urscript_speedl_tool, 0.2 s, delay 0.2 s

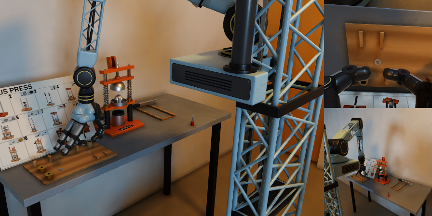R -286 577 1183, -1 100 0, -70 -1 -71, 22, tips 0 -26 157, 30 122 160, 0 19 159, -30 121 160. Base. Camera 629, 0 34 94, 100 -1 0

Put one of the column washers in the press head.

speedl(in_tool([-0.001, 0.003, 0.056, 0.00, 0.00, 0.00]), a=5)
rq_move(214)
set_thumb([0.000, 0.000, 0.000])
set_index([0.000, 0.000, 0.000])
set_middle([0.000, 0.000, 0.000])
set_ring([0.000, 0.005, 0.000])
set_base([0.000, 0.000, 0.00])
